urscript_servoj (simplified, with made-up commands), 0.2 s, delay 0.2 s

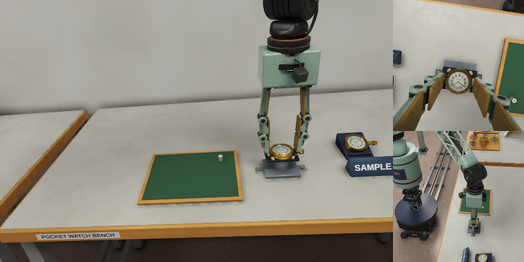R joints -48 55 71 0 55 -42, 667 721 87, -1 0 -100, -100 0 1, 66. Torso joints 156. Camera 515 73 489, -9 87 -48, 99 5 -9
servoj([-0.8457, 0.9531, 1.2417, 0.0045, 0.9519, -0.7264])
rq_move(159)
set_torso([0.156])

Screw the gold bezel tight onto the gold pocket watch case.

servoj([-0.8474, 0.9491, 1.2518, 0.0012, 0.9385, -1.3907])
